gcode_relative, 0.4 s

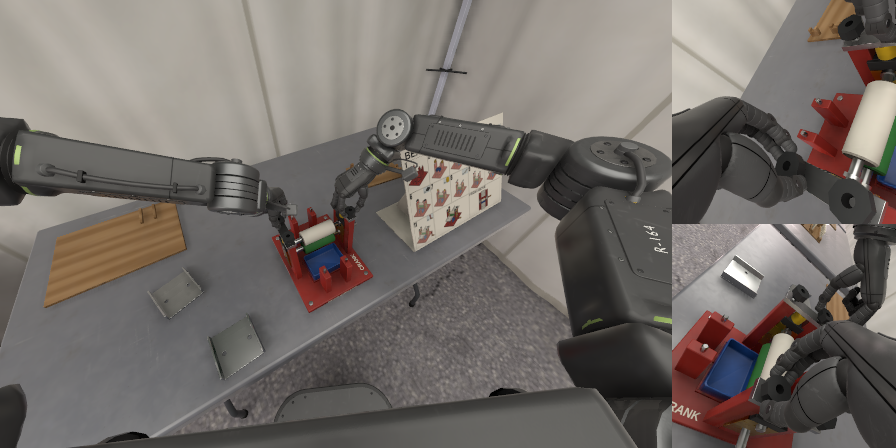R 507 -77 929, 0 0 -100, -26 97 0, 20, tips 13 22 104, 20 54 105, 5 55 105, -8 33 55, -18 33 49. L 492 91 929, 0 0 -100, -99 14 0, 20, tips 12 -24 104, 20 -55 105, 5 -57 105, -8 -33 55, -18 -33 49. Base. Camera 132 -8 1333, 64 -6 -77, -9 -100 0

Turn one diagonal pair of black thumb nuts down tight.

T1 G91 G1 X-0.7 Y0.7 Z-1.0 A0.0 B0.2 C-41.6 S3.1
T1 M100 (thumb) 1.7 12.4 -6.7
T1 M100 (index) -1.4 -7.0 -2.6
T1 M100 (middle) -0.6 -8.1 -3.0
T1 M100 (ring) 0.0 0.0 -1.3
T1 M100 (little) 0.5 0.0 -1.3
T2 G91 G1 X-1.4 Y0.6 Z-0.9 A0.2 B0.1 C-40.1 S2.1
T2 M100 (thumb) 0.0 -8.1 -4.4
T2 M100 (index) -1.2 5.5 -2.1
T2 M100 (middle) 0.0 5.0 -2.3
T2 M100 (ring) 0.1 0.0 -2.5
T2 M100 (little) 1.4 0.0 -2.1
